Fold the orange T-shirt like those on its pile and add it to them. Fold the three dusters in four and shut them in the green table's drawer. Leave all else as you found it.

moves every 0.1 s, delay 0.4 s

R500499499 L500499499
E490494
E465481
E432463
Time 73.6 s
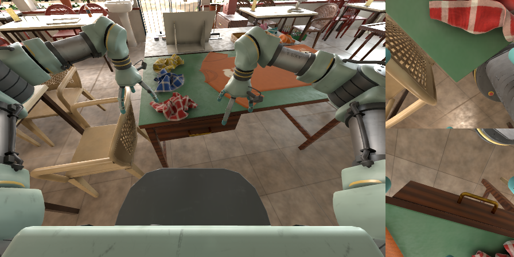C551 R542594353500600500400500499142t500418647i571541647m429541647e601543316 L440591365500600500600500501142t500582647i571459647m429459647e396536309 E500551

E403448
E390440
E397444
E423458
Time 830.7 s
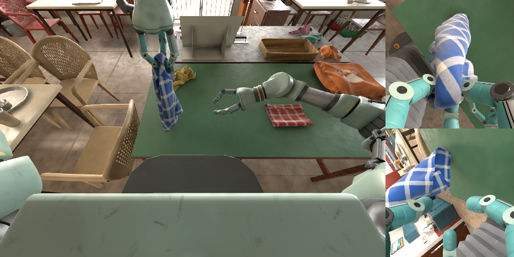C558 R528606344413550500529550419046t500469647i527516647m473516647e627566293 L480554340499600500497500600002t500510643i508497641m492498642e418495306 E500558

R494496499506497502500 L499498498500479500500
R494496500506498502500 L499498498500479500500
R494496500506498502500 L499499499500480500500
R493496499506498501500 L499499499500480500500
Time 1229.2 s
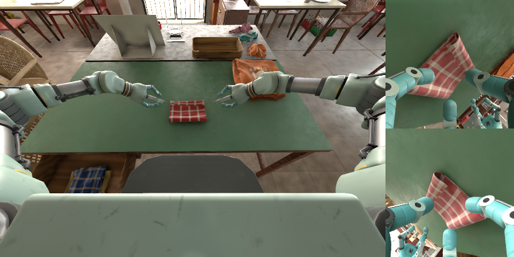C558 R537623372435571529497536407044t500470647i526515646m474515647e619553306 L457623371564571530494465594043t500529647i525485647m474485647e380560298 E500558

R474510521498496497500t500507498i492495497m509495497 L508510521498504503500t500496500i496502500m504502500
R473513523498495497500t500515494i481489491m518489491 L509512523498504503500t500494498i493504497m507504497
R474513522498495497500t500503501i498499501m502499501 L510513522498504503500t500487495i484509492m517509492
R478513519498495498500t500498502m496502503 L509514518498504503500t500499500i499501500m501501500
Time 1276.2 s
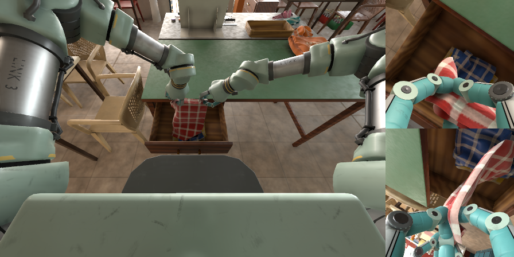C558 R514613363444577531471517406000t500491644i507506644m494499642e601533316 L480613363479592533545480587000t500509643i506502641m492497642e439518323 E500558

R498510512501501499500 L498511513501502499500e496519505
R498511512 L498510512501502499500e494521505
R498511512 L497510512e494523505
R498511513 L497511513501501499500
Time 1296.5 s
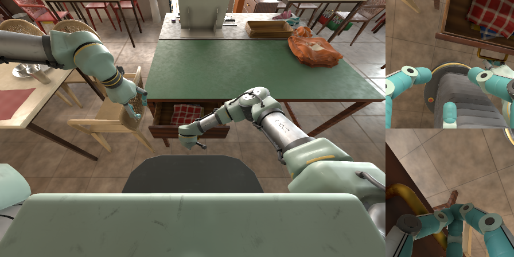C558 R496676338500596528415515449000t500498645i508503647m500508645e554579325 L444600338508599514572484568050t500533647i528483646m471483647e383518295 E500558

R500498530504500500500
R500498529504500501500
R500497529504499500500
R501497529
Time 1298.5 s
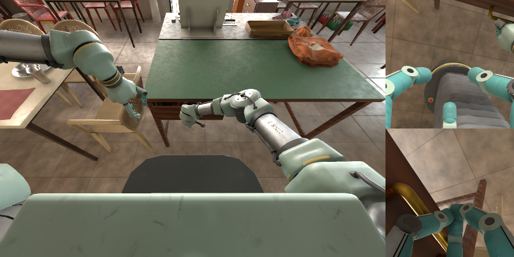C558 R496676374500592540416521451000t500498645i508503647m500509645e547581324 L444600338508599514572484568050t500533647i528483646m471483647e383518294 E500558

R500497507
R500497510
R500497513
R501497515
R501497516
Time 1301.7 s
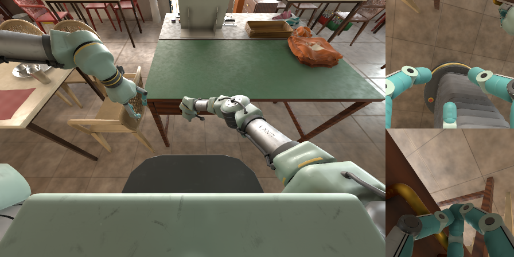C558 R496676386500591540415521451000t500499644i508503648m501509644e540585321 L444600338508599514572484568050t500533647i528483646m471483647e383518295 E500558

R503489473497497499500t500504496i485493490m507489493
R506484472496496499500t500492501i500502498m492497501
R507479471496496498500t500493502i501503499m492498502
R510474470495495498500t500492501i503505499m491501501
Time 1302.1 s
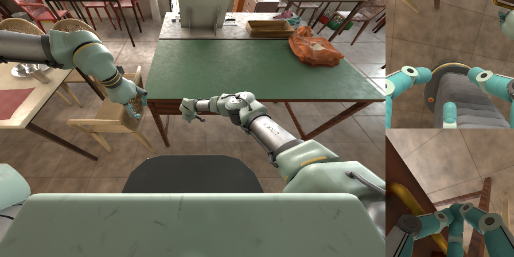C558 R496675381500592540416521451000t500498645i508503648m501509644e544582322 L445600337508599514572484568050t500533647i528483646m471483647e384518293 E500558

R512470470495495498500m493500501e521470509
R514468471495495498500t500494500i504503500m494501501e522468508
R515468473496495499500i504502500m495501500e521468507
R516469475496493499500t500495500i505502500m495502500e523471505
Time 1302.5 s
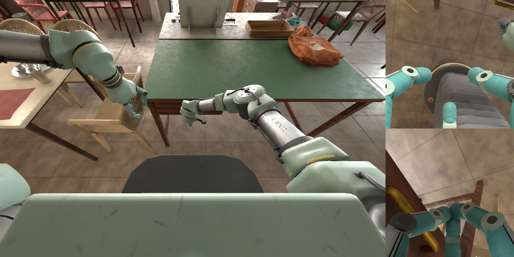C558 R497670371499593536418520446002t500491646i509504647m494506646e552575326 L445600337508599514572484568050t500533647i528483646m471483647e383518294 E500558

R518469477496492500500i504502500m496502500
R520468478496492500500t500495500i504503500m495503500
R522467479497492500500t500496500i504503500
R524466479497492500500t500495500i504503500m496503500
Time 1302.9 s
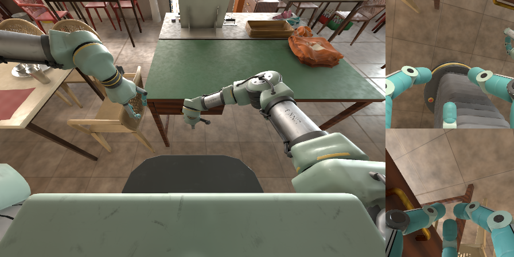C558 R501662363499595532421519441013t500485646i513507646m488507646e558567328 L444600337508599514572484568050t500533647i528483646m471483647e383518294 E500558

R527465479497491500500t500496500i504502500m496502500
R529464480497491500500t500495500i504502500m496503500
R532464481497491500500t500496500i504502500m496502500
R534463481497492500500t500495500i504502500m496502500e539467488
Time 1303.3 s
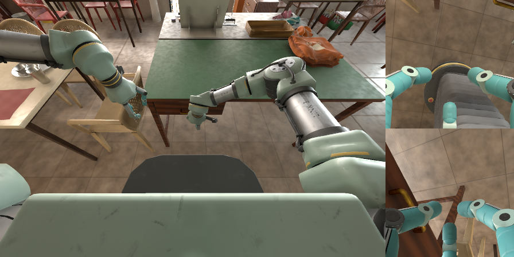C558 R507651356497596528427517434024t500480646i517510646m483510646e567557329 L444600337508599514572484568050t500533647i528483646m471483647e383518294 E500558

R536462482496492500500t500496500i504502500m496502500e540465485
R538460483496492500500t500496500i504503500m496502500e540465482
R540459484496491500500t500496500i504503500m496502500e542467478
R542459484497491500500t500496500i504503500m496503500e545466473
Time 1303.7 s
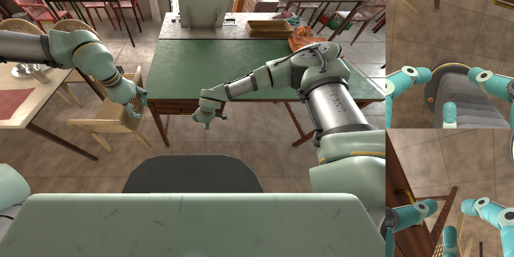C558 R516640350494597525434515426034t500474646i522513646m478513646e579547327 L444600337508599514572484568050t500533647i528483646m471483647e383518294 E500558

R544458485497491500500t500496500i504502500m496502500
R545457486497492500500t500495500i504502500m495503500
R545456488497492500500t500496500i504502500
R540462490497493500500t500497500m497502500
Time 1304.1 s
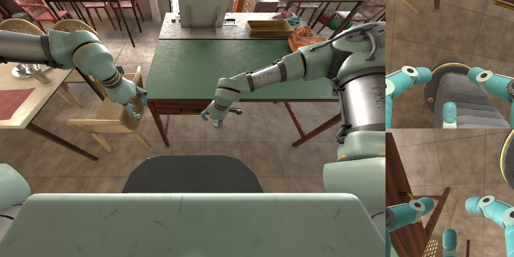C558 R527628345492598521441512420045t500469646i526515646m474515646e593536321 L444600337508599514572484568050t500533647i528483646m471483647e383518294 E500558

R533470492497494500500t500498500
R520481495
R510490497
hold
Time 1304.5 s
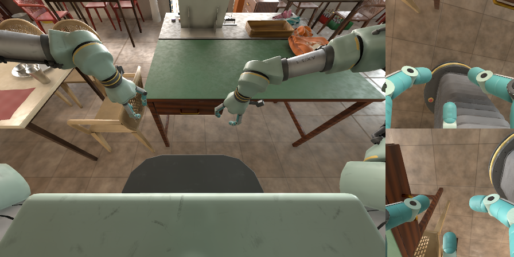C558 R542614340490598517449509414056t500464646i531518646m469518646e608525311 L444600337508599514572484568050t500533647i528483646m471483647e383518294 E500558

hold
R500498499
hold
hold
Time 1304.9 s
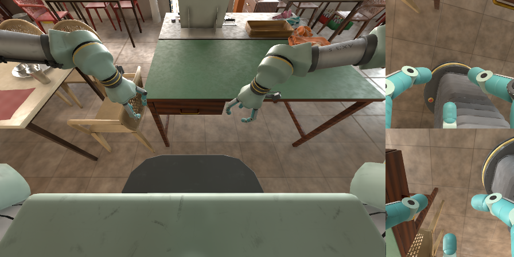C558 R550607339489598514454507412059t500462646i532519646m467519646e615522303 L444600337508599514572484568050t500533647i528483646m471483647e383518294 E500558

hold
hold
hold
hold
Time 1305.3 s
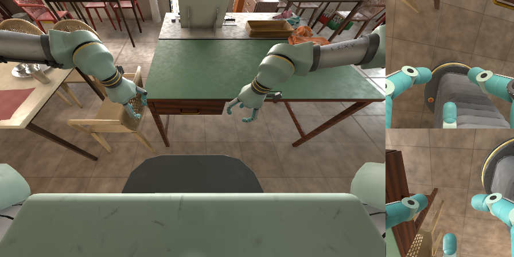C558 R550606339489599513454507412059t500462646i532519646m467519646e616521303 L444600337508599514572484568050t500533647i528483646m471483647e383518294 E500558

hold
hold
hold
hold
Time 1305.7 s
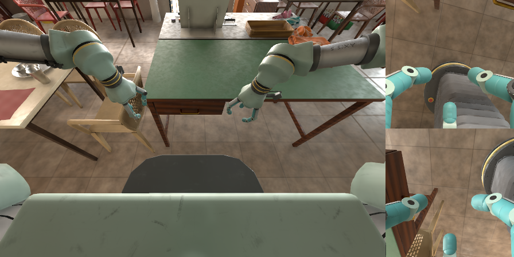C558 R550606339489598514454507412059t500462646i532519646m467519646e616521303 L444600337508599514572484568050t500533647i528483646m471483647e383518294 E500558

done
